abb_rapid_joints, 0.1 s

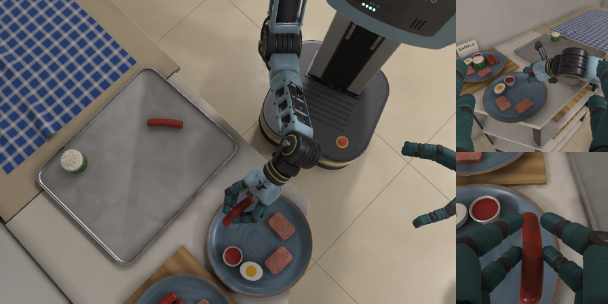R joints 21 -6 -28 92 -35 -79 138, 604 -120 87, 73 -31 -61, -39 -92 1, 14, tips 19 -15 131, 19 15 131, -19 17 132, -19 -17 131. L joints 12 39 12 132 -86 71 -116, 445 154 338, 47 -85 -25, -88 -47 -5, 112, tips 19 66 131, 19 -66 131, -19 -66 131, -19 66 131. Torso joints 634. Base. Camera 697 -99 1104, -20 -9 -97, -43 90 0
T_ROB_R: MoveAbsJ [20.9,-5.7,-28.0,92.4,-35.1,-79.0,138.3], vmax, fine, tool0;
T_ROB_R: g_MoveTo 13.8;
T_ROB_R: Set_thumb [18.6,-14.8,131.1];
T_ROB_R: Set_index [18.6,15.2,131.2];
T_ROB_R: Set_middle [-18.6,16.7,131.5];
T_ROB_R: Set_ring [-18.6,-16.5,131.5];
T_ROB_L: MoveAbsJ [12.2,39.1,12.2,131.7,-86.4,70.6,-116.2], vmax, fine, tool0;
T_ROB_L: g_MoveTo 111.7;
T_ROB_L: Set_thumb [18.6,66.1,131.0];
T_ROB_L: Set_index [18.6,-66.1,131.0];
T_ROB_L: Set_middle [-18.6,-66.1,131.0];
T_ROB_L: Set_ring [-18.6,66.1,131.0];
Set_torso [634.5];
Set_base [0.0,0.0,0.0];

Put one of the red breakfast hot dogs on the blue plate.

T_ROB_R: MoveAbsJ [25.0,-9.7,-29.3,78.6,-37.8,-73.0,145.0], vmax, fine, tool0;
T_ROB_R: g_MoveTo 13.9;
T_ROB_R: Set_thumb [18.6,-15.0,131.2];
T_ROB_R: Set_index [18.6,15.0,130.6];
T_ROB_R: Set_middle [-18.6,6.7,127.5];
T_ROB_R: Set_ring [-18.6,-6.5,127.5];
T_ROB_L: MoveAbsJ [12.2,39.1,12.2,131.8,-86.3,70.6,-116.2], vmax, fine, tool0;
Set_base [0.0,0.1,0.0];
